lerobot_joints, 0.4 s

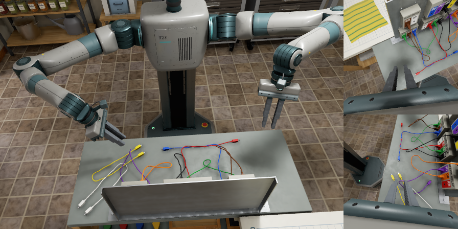R joints 86 65 -82 115 110 -73 -42, 523 -251 135, 0 49 -87, 100 0 0, 22. L joints 123 65 -109 123 94 -76 41, 555 323 225, 33 -11 -94, -29 -96 1, 22. Torso joints 687. Base. Camera 1130 -25 1002, -64 -1 -77, 4 100 -5
{"right_j1.pos": 86.2, "right_j2.pos": 64.9, "right_j3.pos": -81.8, "right_j4.pos": 115.3, "right_j5.pos": 109.6, "right_j6.pos": -72.7, "right_j7.pos": -41.6, "right_grip.pos": 17, "left_j1.pos": 122.9, "left_j2.pos": 64.7, "left_j3.pos": -109.1, "left_j4.pos": 123.2, "left_j5.pos": 94.2, "left_j6.pos": -75.8, "left_j7.pos": 41.0, "left_grip.pos": 17, "t1.pos": 687.3, "forward.pos": 0.0, "left.pos": 0.0, "turn_left.pos": 0.0}

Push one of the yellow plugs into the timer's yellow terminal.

{"right_j1.pos": 83.4, "right_j2.pos": 57.5, "right_j3.pos": -83.1, "right_j4.pos": 108.3, "right_j5.pos": 115.0, "right_j6.pos": -76.0, "right_j7.pos": -61.6, "right_grip.pos": 17, "left_j1.pos": 124.4, "left_j2.pos": 73.3, "left_j3.pos": -108.3, "left_j4.pos": 121.4, "left_j5.pos": 97.5, "left_j6.pos": -81.7, "left_j7.pos": 27.7, "left_grip.pos": 17, "t1.pos": 687.0, "forward.pos": 0.0, "left.pos": 0.0, "turn_left.pos": 0.0}
